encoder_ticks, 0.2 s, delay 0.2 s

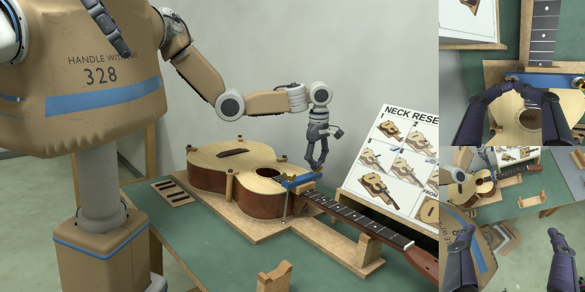R joints 125 48 -42 144 -84 46 -102, 232 -165 586, 32 46 -83, 69 -71 -13, 126, tips 0 -74 146, 0 74 147. L joints 37 13 18 68 -7 -101 47, 485 453 194, 10 5 -99, -47 -88 -9, 0, tips 0 9 142, 0 -5 141. Torso joints 757. Base. Camera 579 -573 612, -37 86 -35, 91 41 4
3471,2594,1568,3686,1097,2574,890,126,0,-74,146,0,74,147,2464,2190,2251,2826,1968,903,2583,0,0,9,142,0,-5,141,757,0,0,2048

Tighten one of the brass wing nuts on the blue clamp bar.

3470,2594,1567,3685,1097,2572,889,126,0,-74,146,0,74,147,2485,2192,2330,2792,1704,906,2206,18,0,18,146,0,-17,146,757,0,0,2048
